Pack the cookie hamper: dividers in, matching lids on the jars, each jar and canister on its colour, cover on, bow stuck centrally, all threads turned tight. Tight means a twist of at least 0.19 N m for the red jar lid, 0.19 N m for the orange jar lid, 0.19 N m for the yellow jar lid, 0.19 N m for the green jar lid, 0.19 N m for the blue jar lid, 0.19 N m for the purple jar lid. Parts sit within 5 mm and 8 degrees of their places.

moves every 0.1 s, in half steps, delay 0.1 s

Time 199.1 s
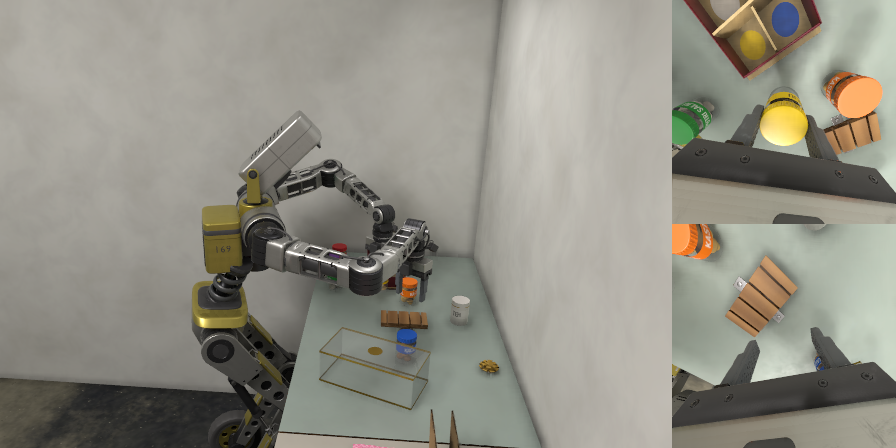C521 R559713639500600500577500436073e521667579 L541719696500600500570500429056e496645749

L502432594e458472559
L502454590e462484552
L502476566
L501490540
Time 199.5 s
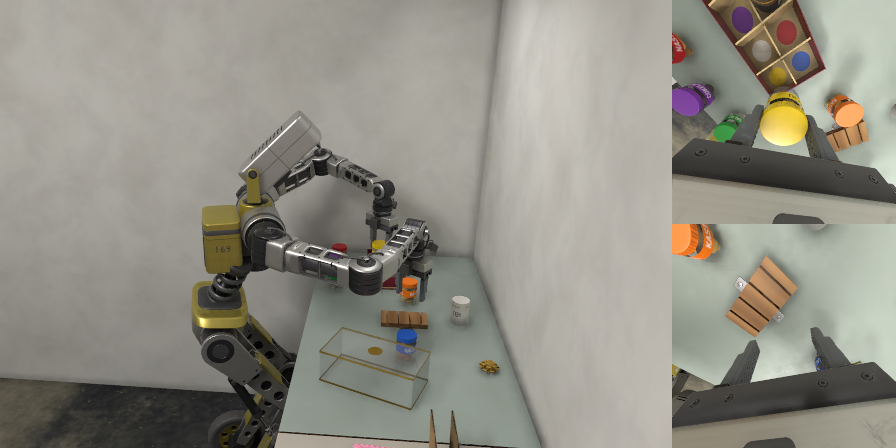C521 R559713640500600500577500436073e521667579 L541705715500600500570500429056e487639761

L501498518
L502500506
hold
hold
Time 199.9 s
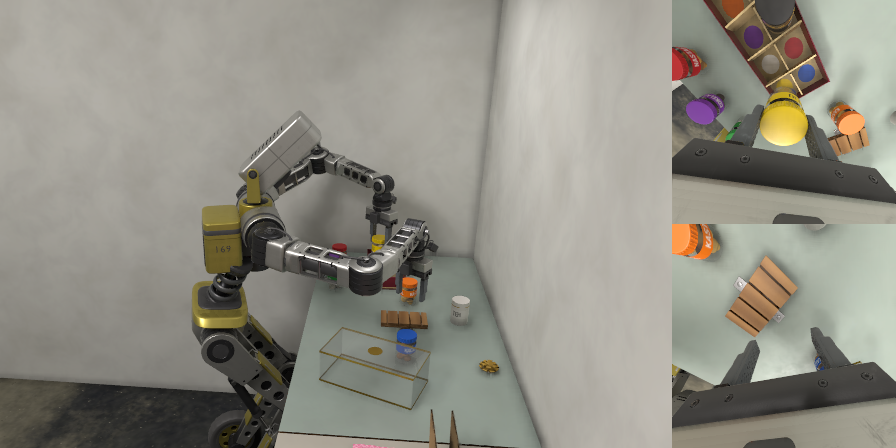C521 R559713639500600500577500436073e521667579 L542703721500600500570500429056e485639764

L500518498
L500538498
L500558500
L502570500e510526499
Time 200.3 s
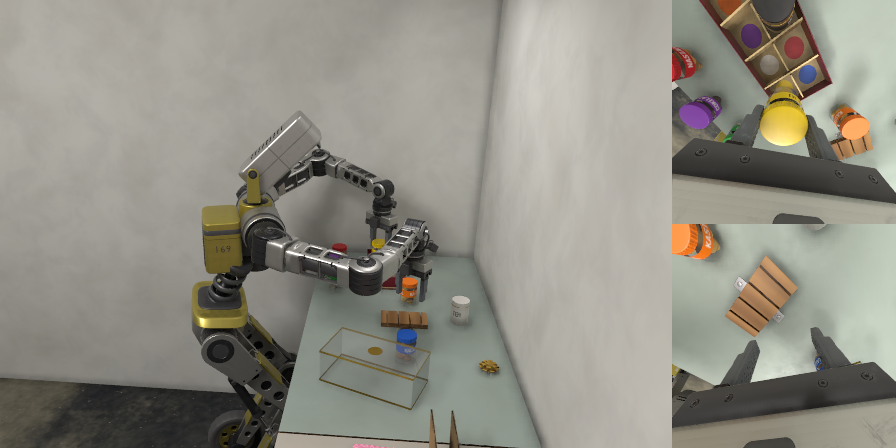C521 R559713639500600500577500436073e521667579 L542709721500600500570500429056e486641764

L502564500
L500548500
L500540500500500498500
L500538500
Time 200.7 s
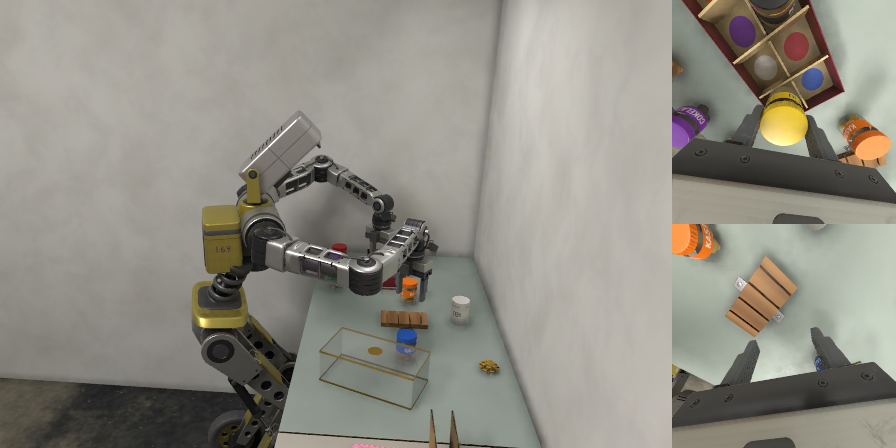C521 R559713640500600500577500436073e521667579 L542722721500600500570500429056e488647764

L500530500
L500518500
L500508500
hold
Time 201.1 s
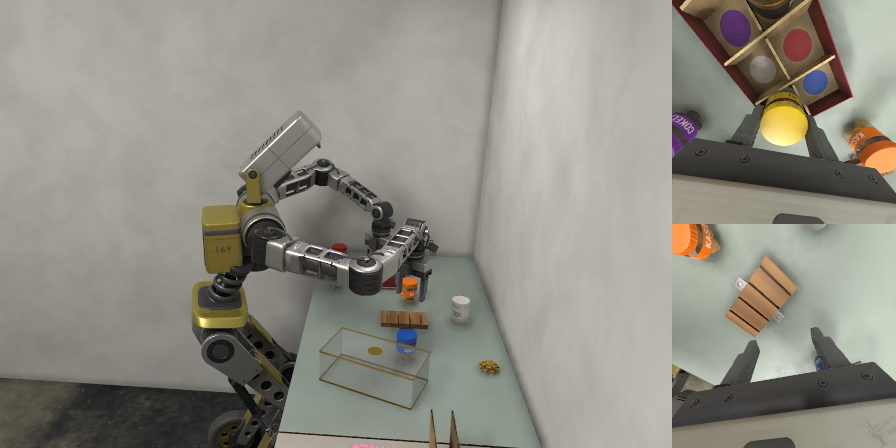C521 R559713640500600500577500436073e521667579 L542728721500600500570500429056e488650764

hold
L500502500500500500510
hold
hold
hold
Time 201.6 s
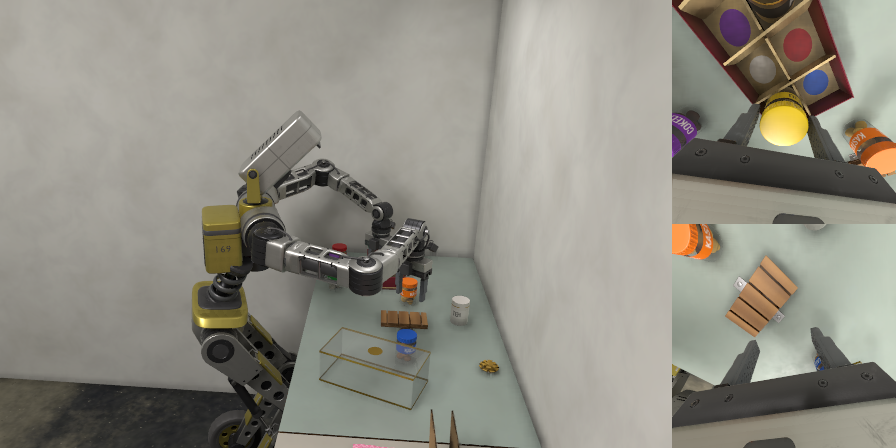C521 R559713639500600500577500436073e521667579 L542728721500600500570500429066e489650764

L500492500
L500478500
L496456500e492476503
L490434497e486458503
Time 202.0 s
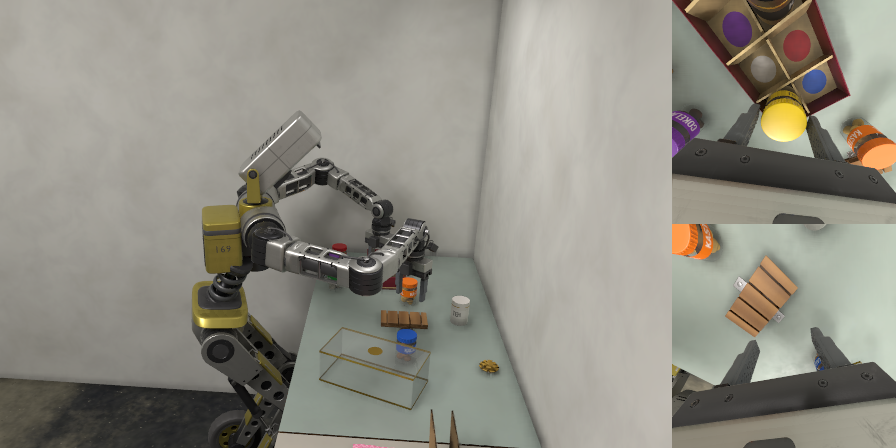C521 R559713640500600500577500436073e521667579 L542725721500600500570500429066e488649764

L472426492
L445436486
L413458480500498500506
L389482475e458472533
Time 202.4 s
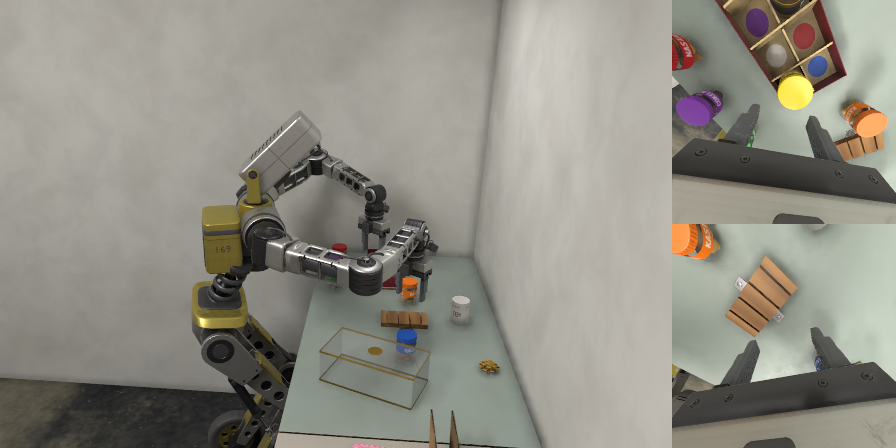C521 R559713639500600500577500436073e521667579 L533710718501600500570500429066e483641767

L382502472500498502500e462478528
L383516474500498502500e471488520
L403524479500498502500e483498513
L435524486e494502506
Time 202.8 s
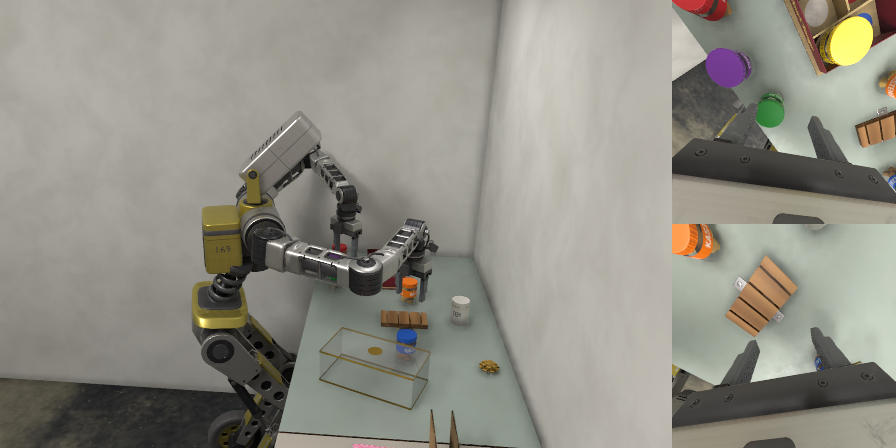C521 R559713639500600500577500436073e521667579 L508711713501600500571500430072e475636773

L467518490
L488508495
hold
hold
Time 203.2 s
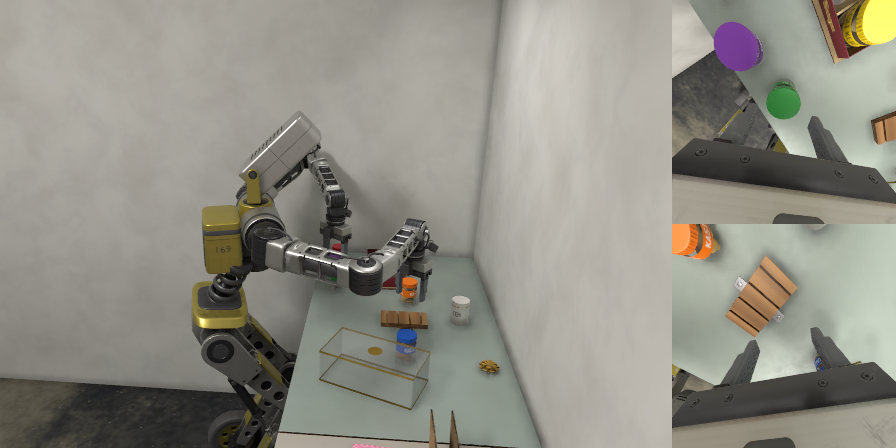C521 R559713639500600500577500436073e521667579 L502714711500600500572500430072e474636774

L500518502
L500540502
L500560502500498500500
L502566502
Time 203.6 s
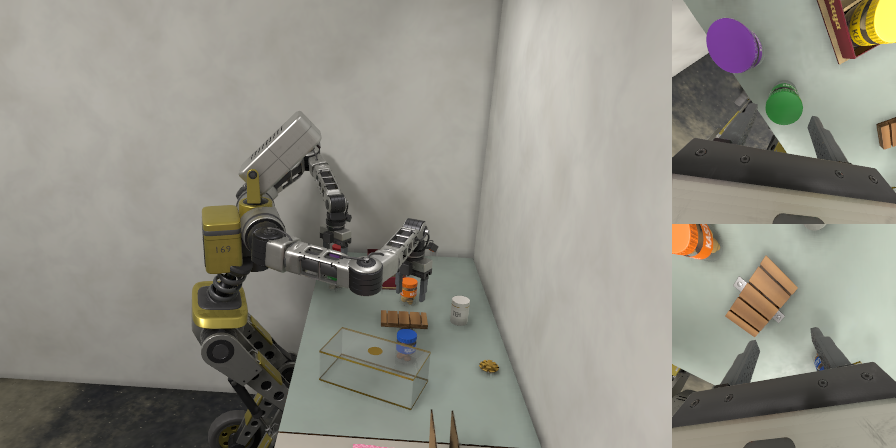C521 R559713640500600500577500436073e521667579 L501720711500600500572500430072e475638774

L502550502500500500500
L500526500
L500510500
L500502500500500500460
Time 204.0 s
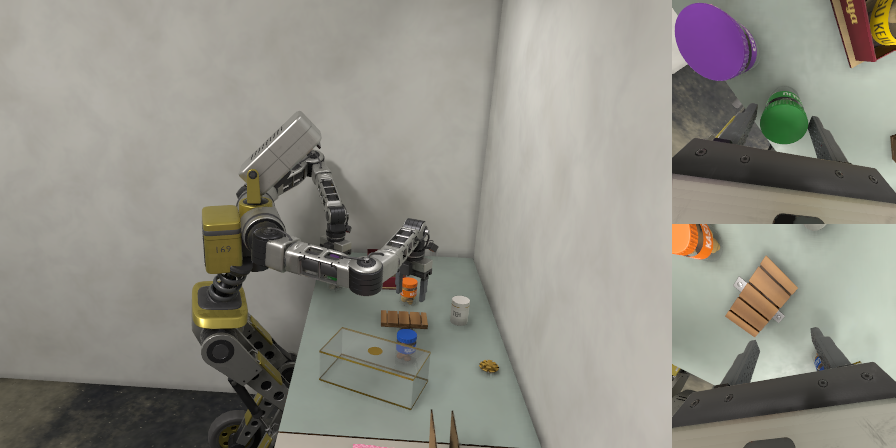C521 R559713640500600500577500436073e521667579 L502729711500600500572500431072e479644773

L500500500500500500460
L500500500500500500460
L500500500500500500490e500492498
L502498502500498500490
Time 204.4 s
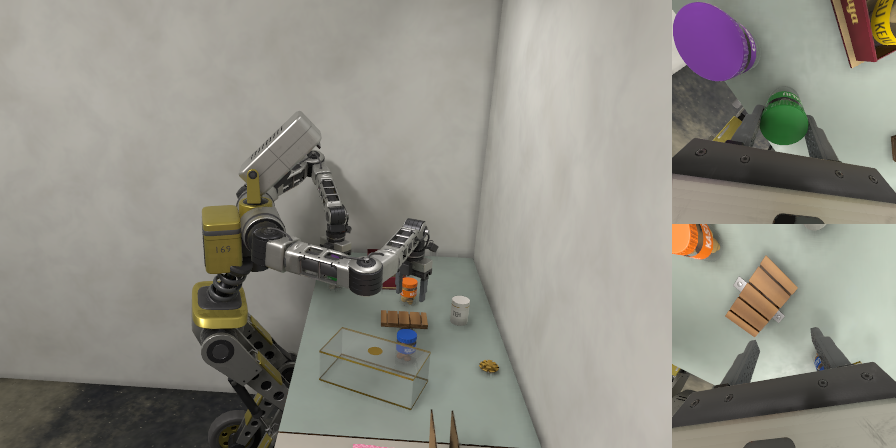C521 R559713639500600500577500436073e521667579 L502729712500600500572500431055e479644773

L509488509500492500490
L521474521500484500500
L541452541500468500500
L560432560500454500500
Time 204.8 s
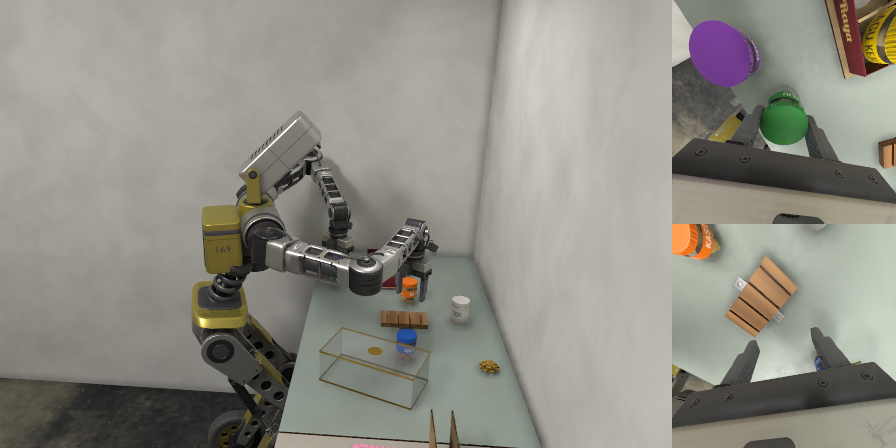C521 R559713639500600500577500436073e521667579 L505725715500600500578501438056e477642774

L573418573500444500500
L581416580500436500500e471472510
L585432582500434500500e488478499
L583454584502434500500e502490494
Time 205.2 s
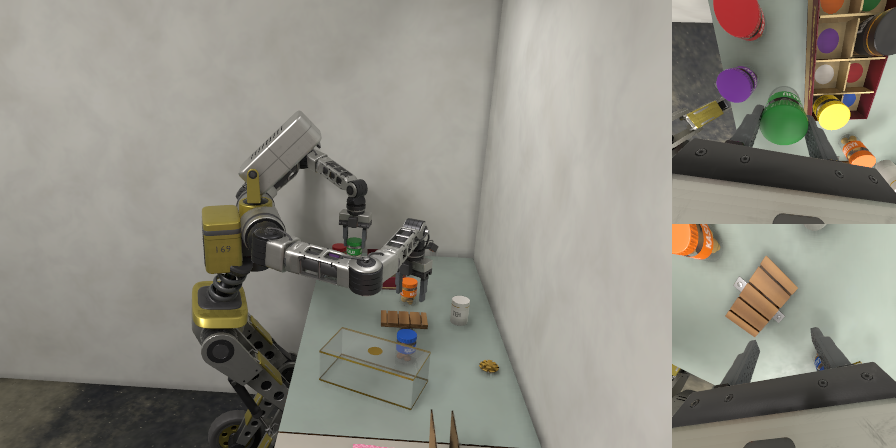C521 R559713640500600500577500436073e521667579 L521708731500600499597500478056e469638778

L583478584502434500500e517502489
L585492584502434498500e527508484
L585500584502434498500e538514476
L583502582502436500500e544518469
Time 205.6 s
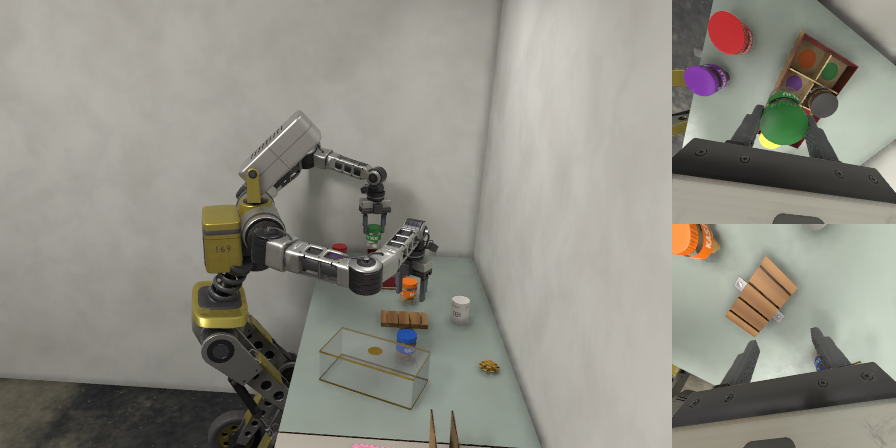C521 R559713640500600500577500436073e521667579 L540703750499600500596501528056e472637776

L577502575502440500500e547522463
L568502567502448498500e547524461
L549502547502462498500
L530502528502478498500
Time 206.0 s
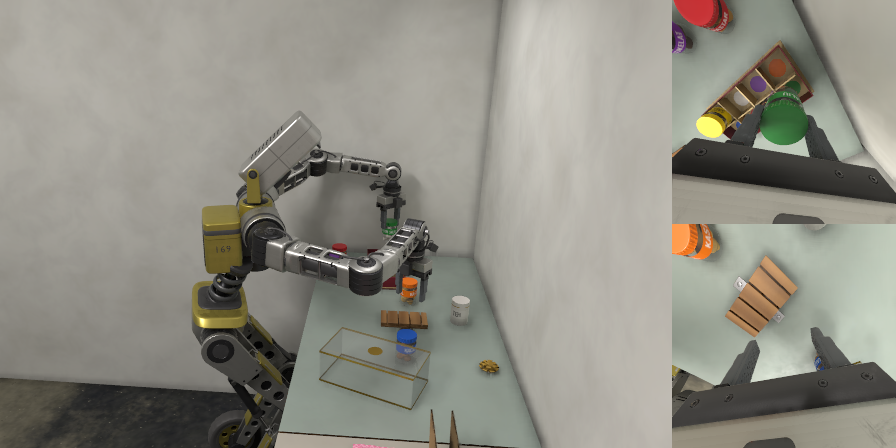C521 R559713639500600500577500436073e521667579 L555703766499600500576501565056e482642768

L513502511500490498500
L504502502
hold
hold
L500516500
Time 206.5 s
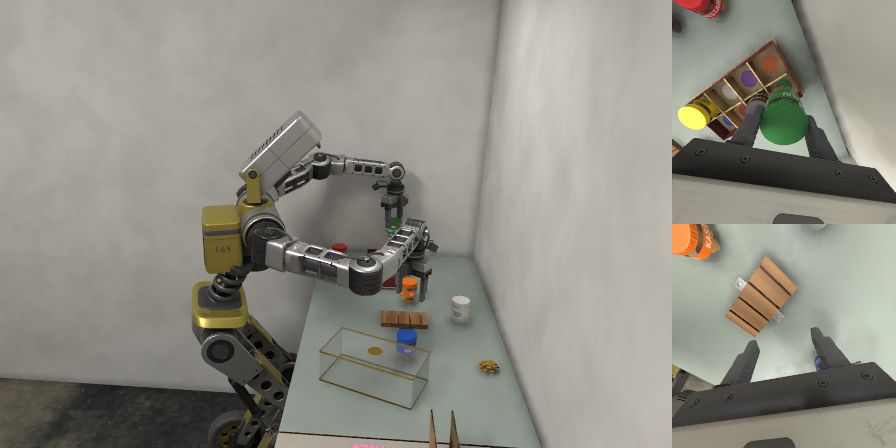C521 R559713640500600500577500436073e521667579 L558704768500600500571500570056e486644766

L500536500
L500558500500502502500
L500570500
L500564498
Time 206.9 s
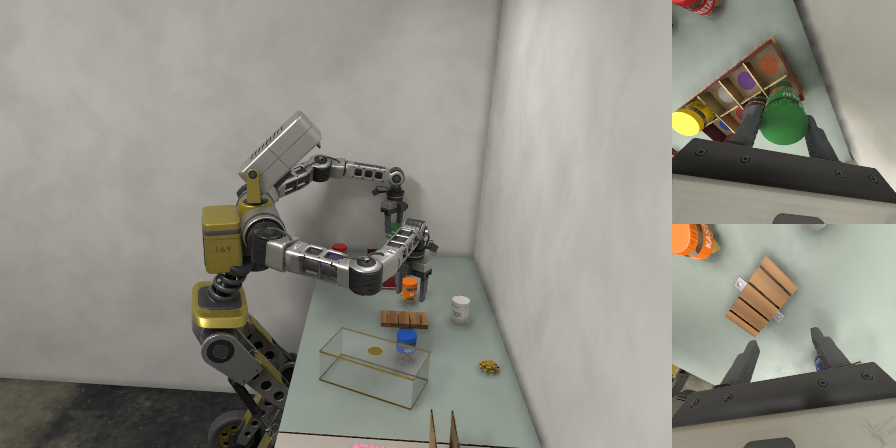C521 R559713640500600500577500436073e521667579 L558711768500600500571500570056e486648766

L500550500e504516498
L500540500
L500536500
L500530500
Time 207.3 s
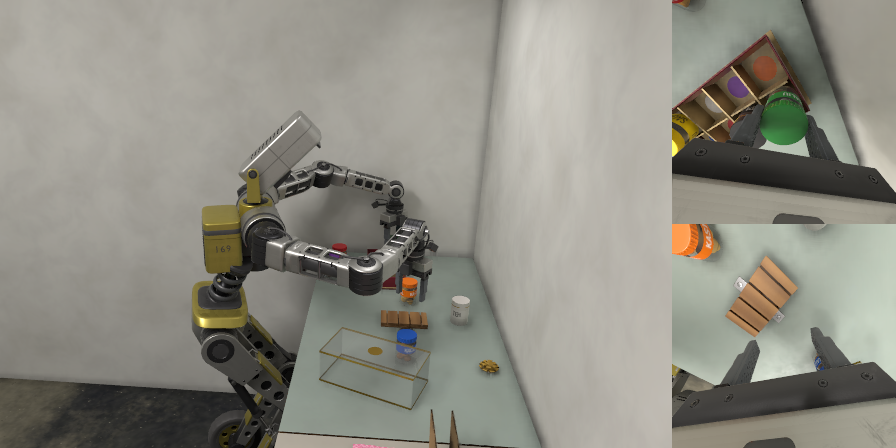C521 R559713640500600500577500436073e521667579 L558723768500600500572501570056e487653766

L500518500
L500508500
hold
hold
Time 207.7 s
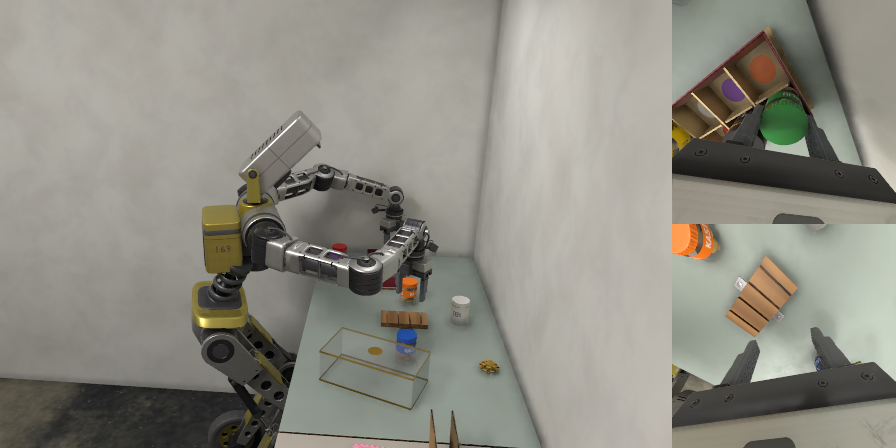C521 R559713639500600500577500436073e521667579 L558728768500600500572500570056e488656766

R499500488500498500500 L500502500500500500510
R496500472498496500500 L500500500
R492500445498492500500 L500488500
R487500421500490500500 L500472500
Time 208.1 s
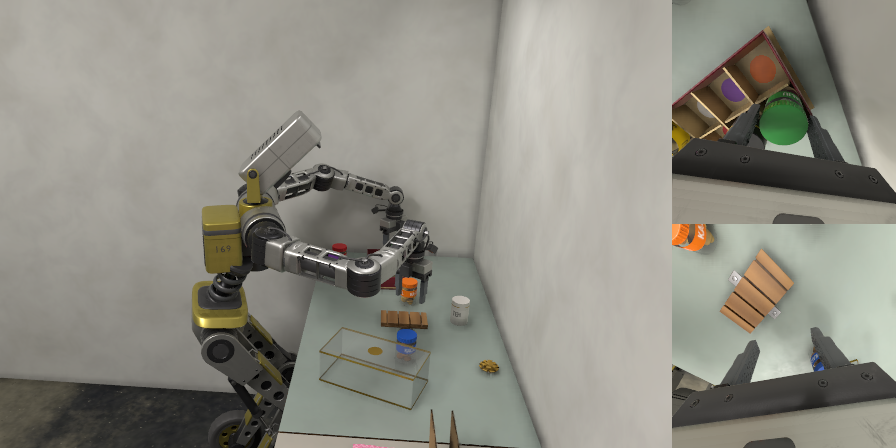C521 R559713635500600499579500438073e520667576 L558728768499600500572501570066e488656766

R483500401502488500500 L500448500
R481500394500486500500 L500436500
R483500399498486500500 L500444500
R484504413500488502500 L498464500
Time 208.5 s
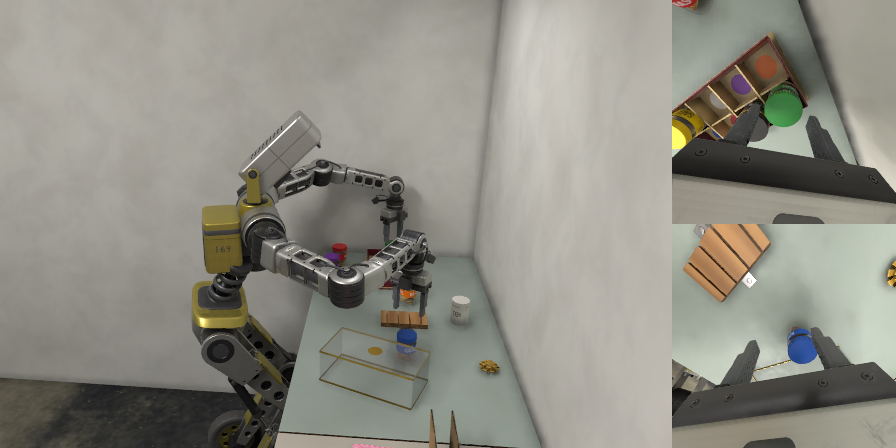C521 R555713614501600500584500446073e509667562 L558716768500600500572500570066e487651766

R488504437500492502500 L500482500
R494504464498494500500
R497502484
hold
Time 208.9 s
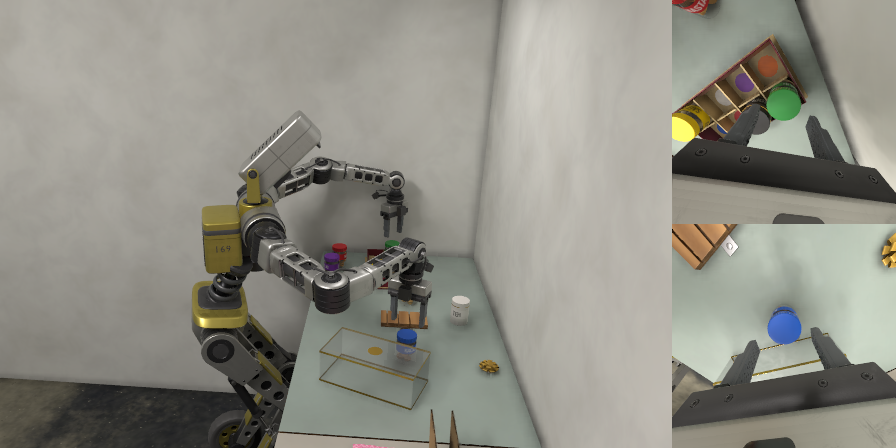C521 R553714602500600500587500452073e500666554 L558713768500600500572500570066e486649766

hold
hold
R502518500 L499500484
R502540500502500500500 L498500466e498484494
R502560500e500506500 L496500438
